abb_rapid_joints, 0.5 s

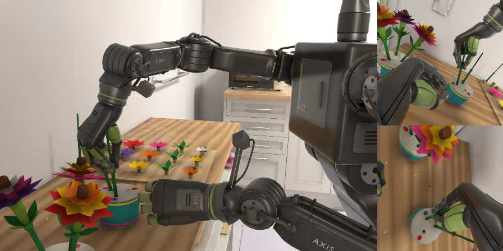R joints 98 0 -97 60 -93 76 -155, 552 55 155, -22 -30 -93, 78 52 -35, 0, tips 14 38 125, 25 51 126, 6 52 124, -10 42 60, -21 40 54. L joints -4 44 -11 127 44 -29 68, 448 142 130, 30 -87 -40, -95 -25 -16, 11, tips 15 -34 124, 21 -60 125, 4 -60 125, -12 -60 122, -28 -62 109. Torso joints 465. Base. Camera 442 786 419, -7 -97 -23, -100 7 1
T_ROB_R: MoveAbsJ [97.6,-0.4,-96.8,60.0,-93.1,75.7,-155.4], vmax, fine, tool0;
T_ROB_R: g_MoveTo 0.0;
T_ROB_R: Set_thumb [14.2,37.5,124.8];
T_ROB_R: Set_index [24.5,51.0,125.9];
T_ROB_R: Set_middle [6.1,52.4,124.3];
T_ROB_R: Set_ring [-10.2,41.6,59.5];
T_ROB_R: Set_little [-21.3,40.3,53.9];
T_ROB_L: MoveAbsJ [-3.8,44.1,-11.5,127.4,43.5,-28.5,68.0], vmax, fine, tool0;
T_ROB_L: g_MoveTo 11.1;
T_ROB_L: Set_thumb [14.7,-33.6,124.3];
T_ROB_L: Set_index [21.0,-59.5,125.4];
T_ROB_L: Set_middle [4.1,-59.8,124.9];
T_ROB_L: Set_ring [-12.5,-60.1,121.8];
T_ROB_L: Set_little [-27.8,-62.1,109.3];
Set_torso [465.4];
Set_base [0.0,0.0,0.0];

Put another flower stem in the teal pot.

T_ROB_R: MoveAbsJ [96.4,0.8,-97.6,61.5,-94.1,74.4,-154.8], vmax, fine, tool0;
T_ROB_R: Set_thumb [17.5,46.7,122.1];
T_ROB_R: Set_index [23.8,49.1,125.0];
T_ROB_R: Set_middle [6.1,52.3,124.3];
T_ROB_R: Set_ring [-10.4,41.8,59.3];
T_ROB_R: Set_little [-20.9,40.3,53.8];
T_ROB_L: g_MoveTo 10.9;
T_ROB_L: Set_thumb [14.7,-33.7,124.3];
T_ROB_L: Set_index [21.0,-59.2,125.7];
T_ROB_L: Set_middle [4.1,-59.9,124.9];
Set_base [-0.1,-0.1,0.0];
